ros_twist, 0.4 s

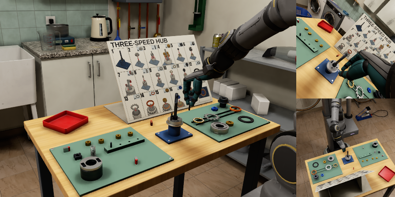R 448 -83 119, 0 11 -99, 100 5 0, 0, tips 13 31 105, 14 47 105, 5 37 60. Base. Camera -116 465 422, 77 -54 -36, -56 -83 3

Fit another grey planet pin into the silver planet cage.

twist: {linear: {x: 0.065, y: 0.025, z: -0.050}, angular: {x: 0.01, y: 0.02, z: 0.11}}
gripper: {position: 0.001}
thumb: {thumb_x: 0.000, thumb_y: 0.000, thumb_z: 0.000}
index: {index_x: 0.000, index_y: 0.000, index_z: 0.000}
middle: {middle_x: 0.000, middle_y: 0.000, middle_z: 0.000}
cmd_vel: {linear: {x: 0.000, y: 0.000}, angular: {z: 0.000}}
